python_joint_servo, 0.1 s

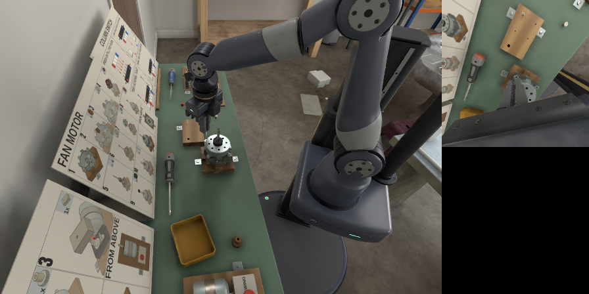R joints 86 27 88 0 65 20, 87 -429 124, 0 0 -100, -96 28 0, 5. Torso joints 442. Base. Camera 592 -210 652, -63 -20 -75, -36 93 5
arm.servo_j([1.506, 0.468, 1.537, -0.001, 1.137, 0.349])
arm.gripper.move(0.005)
torso.move(0.442)
base.move(0.000, 0.000, 0.000)

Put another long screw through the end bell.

arm.servo_j([1.505, 0.474, 1.546, -0.001, 1.120, 0.349])
arm.gripper.move(0.000)
